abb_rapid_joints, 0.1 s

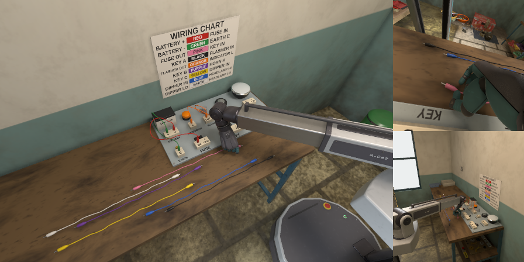R joints -39 82 293 9 -110 -121, 562 418 15, 15 -36 -92, -96 17 -22, 4, tips 18 31 104, 18 65 105, 6 36 87, -8 31 78, -18 32 70. Torso joints 634. Base. Camera 80 807 841, 61 -23 -76, -39 -92 -3
MoveAbsJ [-39.2,81.6,292.6,9.1,-109.6,-121.4], vmax, fine, tool0;
g_MoveTo 4.3;
Set_thumb [17.7,31.2,104.5];
Set_index [17.9,64.8,105.1];
Set_middle [6.5,36.3,86.5];
Set_ring [-8.3,31.4,78.0];
Set_little [-18.3,32.4,70.4];
Set_torso [634.1];
Set_base [0.0,0.0,0.0];

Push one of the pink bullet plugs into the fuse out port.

MoveAbsJ [-37.9,80.1,294.7,10.9,-110.7,-123.0], vmax, fine, tool0;
Set_thumb [17.8,31.2,104.5];
Set_index [17.9,64.6,105.1];
Set_middle [6.5,36.0,87.1];
Set_ring [-8.3,31.3,77.6];
Set_little [-18.0,32.0,69.9];
Set_base [0.0,-0.1,0.0];
